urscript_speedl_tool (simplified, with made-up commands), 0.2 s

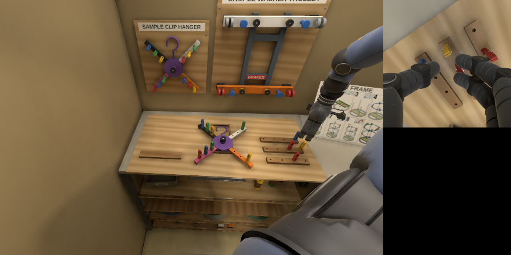R 537 592 606, -1 100 -1, -62 -2 -78, 21, tips 0 -22 177, 15 21 178, -15 21 178. Base. Head -32 41. Camera 1544, 0 67 74, 100 1 0

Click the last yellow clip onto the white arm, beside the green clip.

speedl(in_tool([0.016, -0.003, 0.041, 0.00, 0.01, 0.02]), a=5)
rq_move(220)
set_thumb([0.000, 0.000, 0.000])
set_index([0.000, 0.000, 0.000])
set_middle([0.000, 0.000, 0.000])
set_base([0.000, 0.000, 0.00])
set_head([0.00, 0.00])
